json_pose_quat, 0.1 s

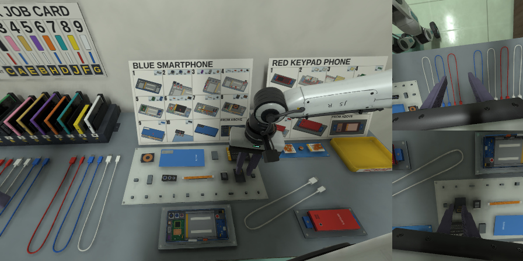R 389 -241 37, 0 1 -100, 40 92 1, 22. L 397 365 166, 0 0 -100, 20 98 0, 60. Base. Camera 147 -21 526, 66 -18 -73, -26 -97 0
{"right": {"position": [0.389, -0.241, 0.037], "rotation": [0.001, 0.205, 0.979, 0.005], "gripper": 0.022}, "left": {"position": [0.397, 0.365, 0.166], "rotation": [0.001, -0.099, -0.995, 0.001], "gripper": 0.060}, "base": [0.000, 0.000, 0.000]}

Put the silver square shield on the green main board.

{"right": {"position": [0.401, -0.267, 0.035], "rotation": [0.001, 0.128, 0.992, 0.001]}, "left": {"position": [0.397, 0.364, 0.165]}}
